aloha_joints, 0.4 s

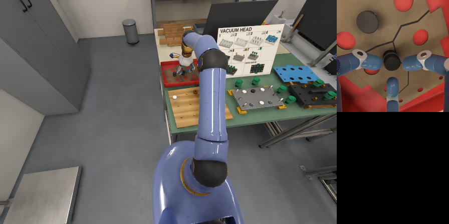R joints 13 52 14 59 -13 59 53, 707 -73 37, 19 -3 -98, 59 -79 14, 30, tips 0 -24 133, 19 11 132, -20 11 132. Torso joints 444. Base. Head -9 57. Camera 9 141 634, 53 -8 -84, -15 -99 0
[0.228, 0.916, 0.244, 1.024, -0.235, 1.031, 0.926, 0.21, 0.000, -0.024, 0.133, 0.019, 0.011, 0.132, -0.020, 0.011, 0.132, 0.444, 0.000, 0.000, 0.000, -0.150, 1.001]

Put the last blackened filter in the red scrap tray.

[0.357, 0.762, 0.316, 1.172, -0.245, 1.068, 0.795, 0.26, 0.000, -0.026, 0.132, 0.022, 0.013, 0.132, -0.023, 0.013, 0.132, 0.443, 0.000, 0.000, 0.000, -0.149, 0.999]
